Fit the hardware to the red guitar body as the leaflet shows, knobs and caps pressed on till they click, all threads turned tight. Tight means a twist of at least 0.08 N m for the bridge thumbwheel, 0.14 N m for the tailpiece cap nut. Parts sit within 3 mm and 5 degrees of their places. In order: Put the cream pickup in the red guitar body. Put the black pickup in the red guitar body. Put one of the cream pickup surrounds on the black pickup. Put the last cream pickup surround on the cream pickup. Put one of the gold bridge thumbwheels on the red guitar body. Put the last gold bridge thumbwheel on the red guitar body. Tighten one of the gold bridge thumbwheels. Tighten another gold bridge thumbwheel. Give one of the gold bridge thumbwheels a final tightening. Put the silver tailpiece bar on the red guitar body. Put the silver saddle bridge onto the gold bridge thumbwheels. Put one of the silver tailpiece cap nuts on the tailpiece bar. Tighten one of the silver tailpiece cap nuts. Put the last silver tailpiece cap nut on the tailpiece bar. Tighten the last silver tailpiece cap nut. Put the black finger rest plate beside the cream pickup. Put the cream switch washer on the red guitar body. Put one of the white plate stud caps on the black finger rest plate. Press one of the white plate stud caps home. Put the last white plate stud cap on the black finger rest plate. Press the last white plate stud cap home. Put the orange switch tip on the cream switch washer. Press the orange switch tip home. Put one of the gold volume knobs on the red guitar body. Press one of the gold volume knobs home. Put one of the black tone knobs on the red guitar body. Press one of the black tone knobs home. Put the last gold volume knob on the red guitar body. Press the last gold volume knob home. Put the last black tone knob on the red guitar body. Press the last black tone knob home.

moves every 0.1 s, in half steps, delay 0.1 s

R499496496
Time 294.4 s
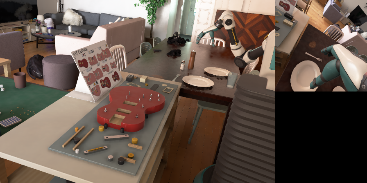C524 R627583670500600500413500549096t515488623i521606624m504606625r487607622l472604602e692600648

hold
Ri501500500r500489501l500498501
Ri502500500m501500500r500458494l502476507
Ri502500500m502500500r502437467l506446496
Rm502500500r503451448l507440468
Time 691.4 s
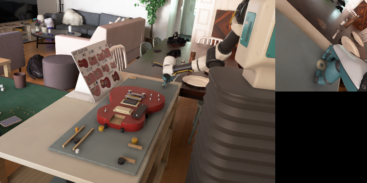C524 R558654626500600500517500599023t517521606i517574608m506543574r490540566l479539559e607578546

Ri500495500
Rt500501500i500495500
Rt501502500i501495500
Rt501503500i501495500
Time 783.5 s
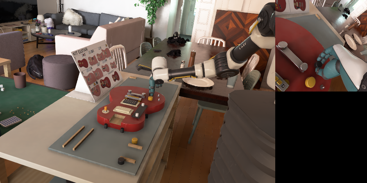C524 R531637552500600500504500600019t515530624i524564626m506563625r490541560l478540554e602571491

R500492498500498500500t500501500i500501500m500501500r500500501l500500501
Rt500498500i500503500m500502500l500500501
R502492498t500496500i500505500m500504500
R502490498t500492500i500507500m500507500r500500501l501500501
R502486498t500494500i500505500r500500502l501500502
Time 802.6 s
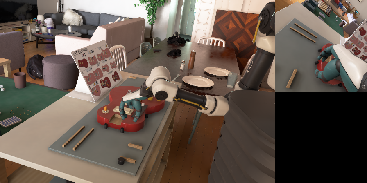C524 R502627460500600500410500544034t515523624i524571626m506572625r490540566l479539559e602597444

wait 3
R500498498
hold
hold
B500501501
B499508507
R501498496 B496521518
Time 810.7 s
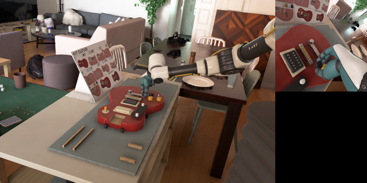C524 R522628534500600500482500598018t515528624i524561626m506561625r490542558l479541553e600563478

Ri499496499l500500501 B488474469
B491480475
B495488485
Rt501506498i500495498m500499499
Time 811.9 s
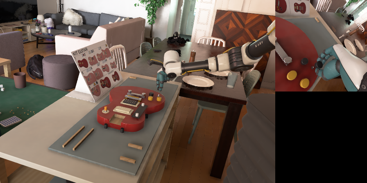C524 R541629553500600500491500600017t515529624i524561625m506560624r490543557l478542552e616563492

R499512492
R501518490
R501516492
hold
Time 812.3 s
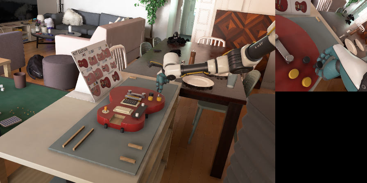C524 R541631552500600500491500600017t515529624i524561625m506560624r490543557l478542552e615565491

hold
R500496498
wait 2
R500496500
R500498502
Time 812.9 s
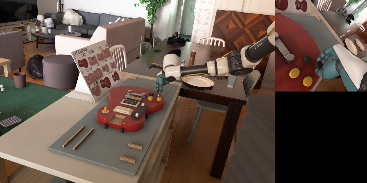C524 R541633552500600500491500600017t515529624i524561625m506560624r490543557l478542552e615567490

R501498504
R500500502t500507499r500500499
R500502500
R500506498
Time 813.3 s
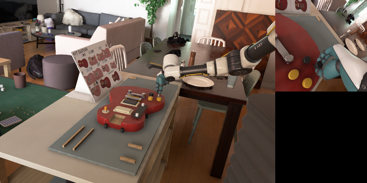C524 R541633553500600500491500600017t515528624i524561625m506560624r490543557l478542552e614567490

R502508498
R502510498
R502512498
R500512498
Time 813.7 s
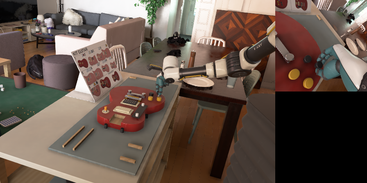C524 R541636553500600500491500600017t514529624i524561625m506561624r490543557l478542552e613568488

hold
R499500496
hold
R502496498
hold
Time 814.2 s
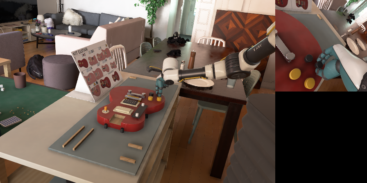C524 R541637553500600500491500600017t514528624i523561625m506561624r490543556l478542552e612570487

Rt501504499i500497499m500499500
Rt499500500i500499500m500499500
R500494498500498500500t500498500i500502500m500502500
Rt500496500i500504500m500505500
R502490498t501493500i500510500m500509500r500499502l500500501
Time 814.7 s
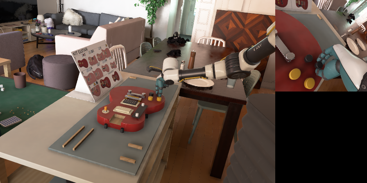C524 R541637553500600500491500600020t514527624i524562626m506561625r490543556l478542552e612570487

R501488496t501495500i500508500r500498504l501498503
R502480498t501499500r500499503l501497504
R500470498i500501500r500497504l501498505
R499468510m500501501r500498504l500500503
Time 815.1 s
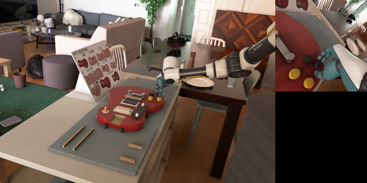C524 R541636553500600500490500600034t515522624i524571626m506570625r490541560l479540555e613568488

R498476527500502500500l500501503
R497492533r500500502l500500502
R495506525
R497516510r500501501
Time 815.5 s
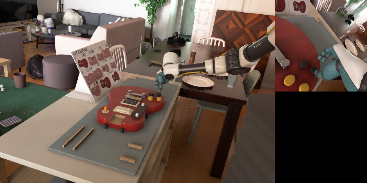C524 R541632557500600500491500600033t515523624i524571626m506571626r490539564l478539559e611566490

R500518500r500501501
R502516498r500501501
R503520495
R504524497r500500501
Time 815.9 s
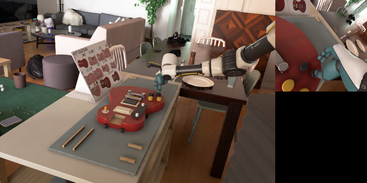C524 R540634559500600500491500600034t514522624i524571626m506571626r490540565l478539559e608568488

hold
hold
Rt502502501
Rt502503501
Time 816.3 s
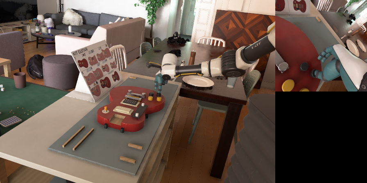C524 R540634559499600499491501600035t514521624i524571626m506571626r490540566l478539559e606568487

R505520495
R505508493t502504500
R505496491t502504500
R503488481
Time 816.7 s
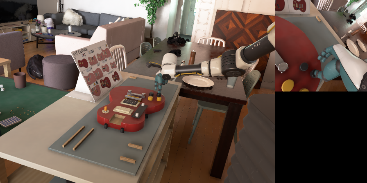C524 R540634559499600499491501600034t515522625i524571626m506571626r490540566l478539559e607568488

R504482469t502503500
R505490461t500500499
R507506463t499498500
R505522475
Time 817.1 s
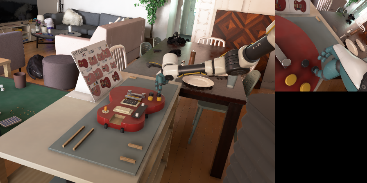C524 R541633555500600500491500600031t516525624i524571626m506571626r490540566l478539559e613567490

R503528490
R500518498
hold
hold
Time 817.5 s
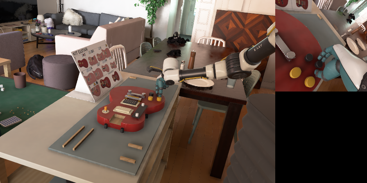C524 R541638552500600500491500600033t515523625i524571626m506571626r490540566l478539559e613570487

hold
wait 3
R500494498
hold
hold
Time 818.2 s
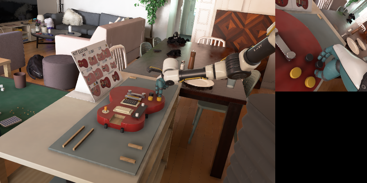C524 R541638552500600500491500600033t515523625i524571626m506571626r490540566l478539559e613570487

hold
Rt500506500i500494500m500494500
hold
Rt500506500i500494500m501494500
Rt500505500i500494500m501494500
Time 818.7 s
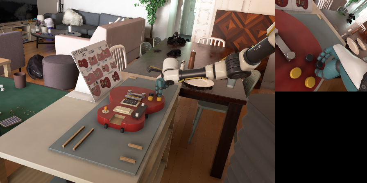C524 R541638552500600500491500600024t515527625i524567626m506566626r490540566l478539559e613570487

Rt500505500i500494500m500494500
Rt500502499i500498499m500498499
Rt500506498i499497499m499497498r500501498l501500499
Rr500500497l501500497
Ri499497499
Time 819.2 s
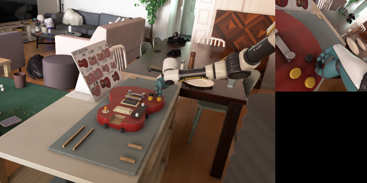C524 R541638552500600500491500600019t515530625i524564626m506563626r490540566l479539559e613570487

R502494498r500500497l500500497
R502490498r500500497
R500488498l500501498
R500488498r499501498
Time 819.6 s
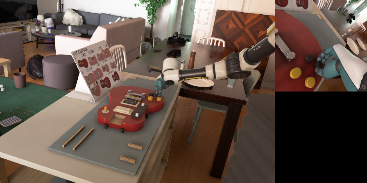C524 R541637552500600500491500600018t515530624i524564626m506563626r491540562l479539555e613570487

R500488498
hold
hold
hold
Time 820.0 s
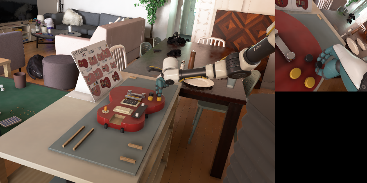C524 R541637552500600500491500600019t515530625i524564626m506563626r490541560l479540554e613569487

hold
Rt500503499i500498499m500498499
Rt500501500i500501500m500500501
R502490498t500498500i500502500m500502500
R501490496500498500500t500496500i500504500m500504500
R501488496t500490500i500510500m500511499r500500502l500500501
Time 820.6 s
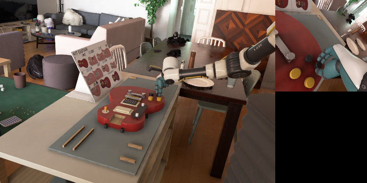C524 R541636553500600500491500600021t515529625i524565626m506564627r490541560l479540554e613569488

R501484496r500499503l500499502
R499466496i500505500l500499504
R496450488t500498500m500501500r500500502l501499504
R487432467r500500502l501500502
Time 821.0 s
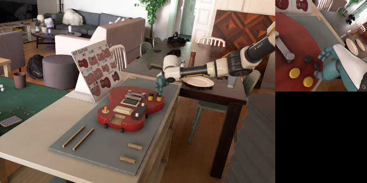C524 R541633552500600500490500600040t515519625i524575626m506575626r490540562l478539556e615567490

R479418448r500500502l501500501
R469410434r500500502l500500501
R465408426500502500500
R466416428
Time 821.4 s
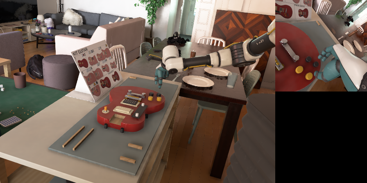C524 R537618544499600501490499600041t515519625i524574626m506574626r490540565l479539559e618558496

R471424435
R477442451
R485458466
R491480481
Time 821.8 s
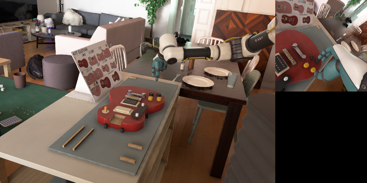C524 R531604532499600501491499600041t515519625i524574626m506574626r490540566l478539560e615555497

R497490492
hold
hold
hold
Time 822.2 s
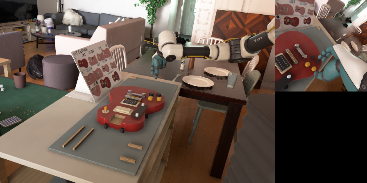C524 R530602530500600500491500600041t515519625i524574626m506574626r490540566l478539560e614556497

hold
hold
hold
hold
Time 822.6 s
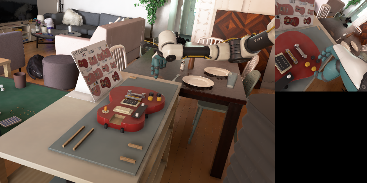C524 R530602530500600500491500600041t515519625i524574626m506574626r490540566l478539560e614556497

hold
hold
hold
hold
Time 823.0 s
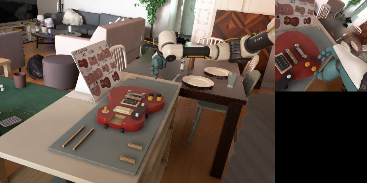C524 R530602530500600500491500600041t515519625i524574626m506574626r490540566l478539560e614556497

done
